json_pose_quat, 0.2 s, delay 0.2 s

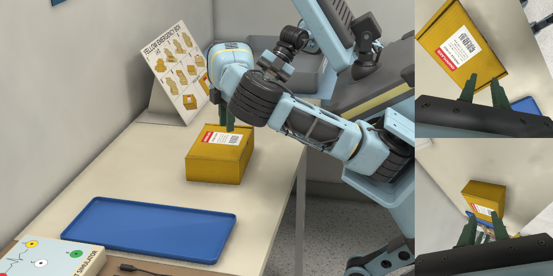R 464 -186 1018, 42 60 -68, -83 -5 -56, 30. L 500 67 1012, 4 -7 -100, -69 72 -8, 30. Base. Camera 85 1540 1690, 28 -86 -42, -96 -29 -4
{"right": {"position": [0.464, -0.186, 1.018], "rotation": [0.400, -0.723, 0.563, 0.020], "gripper": 0.030}, "left": {"position": [0.500, 0.067, 1.012], "rotation": [0.005, -0.371, 0.928, -0.039], "gripper": 0.030}, "base": [0.000, 0.000, 0.000]}

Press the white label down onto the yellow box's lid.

{"left": {"position": [0.489, 0.168, 1.030], "rotation": [0.016, -0.324, 0.943, -0.080]}}
